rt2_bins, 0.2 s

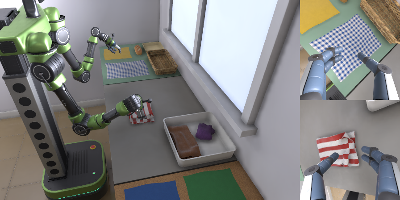R 535 -236 104, 31 30 -90, -11 -93 -34, 55, tips 0 -37 146, 12 36 147, -12 36 146. L 466 470 192, 44 31 -84, 70 -70 11, 36, tips 0 27 145, 12 -26 147, -12 -26 146. Base. Camera 346 -1266 975, 18 78 -60, 97 -23 -1

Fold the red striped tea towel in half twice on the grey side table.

0 128 127 131 110 122 125 143 128 128 128 128 128 128 128 128 128 128 128 128 128 128 128 182 128 128 128 128 128 128 128 128 128 128 128 128
